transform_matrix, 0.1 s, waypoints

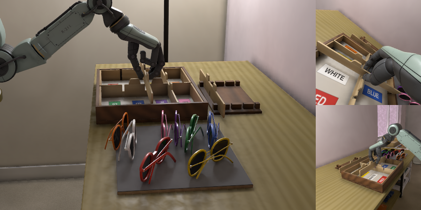R 600 -1 88, 5 0 -100, 99 -9 5, 12, tips 19 40 149, 31 70 150, 8 71 150, -14 50 70. Base. Camera 426 -1301 467, 15 93 -35, 99 -16 0
matrix: 0.091 0.995 0.045 0.600 0.996 -0.091 -0.005 -0.001 0.000 0.046 -0.999 0.088; gripper: 0.012; thumb: 0.019 0.040 0.149; index: 0.031 0.070 0.150; middle: 0.008 0.071 0.150; ring: -0.014 0.050 0.070
base: 0.000 0.000 0.000

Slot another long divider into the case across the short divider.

matrix: 0.092 0.995 0.034 0.600 0.996 -0.092 0.006 -0.001 0.009 0.033 -0.999 0.092; gripper: 0.014; thumb: 0.019 0.038 0.149; index: 0.031 0.072 0.150; middle: 0.008 0.072 0.150; ring: -0.014 0.048 0.079
base: 0.001 0.000 0.000
